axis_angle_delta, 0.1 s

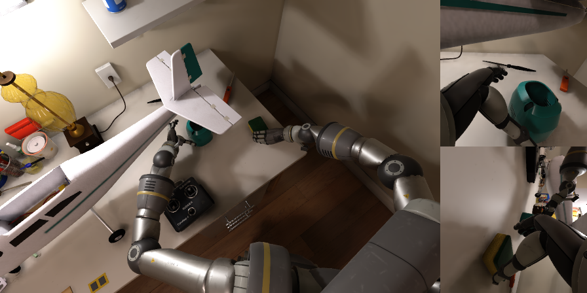R 706 194 47, 58 41 -70, -58 81 0, 81, tips 13 -10 103, 18 89 104, 3 90 105, -11 90 102, -24 88 86. L 647 519 92, 56 -51 -66, -67 -74 0, 81, tips 13 29 91, 18 -108 92, 3 -108 93, -11 -109 89, -25 -104 71. Camera 235 238 974, 38 14 -91, 18 -98 -7

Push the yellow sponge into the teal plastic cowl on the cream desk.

right position: 1.3 0.9 -1.7; rotation: -0.62 0.19 -0.76 0.2
left position: 2.3 -1.5 -1.0; rotation: 0.40 0.34 0.85 0.1; thumb: 0.0 0.0 0.0; index: 0.0 0.0 0.0; middle: 0.0 0.0 0.0; ring: 0.0 0.0 0.1; little: 0.0 0.0 0.0
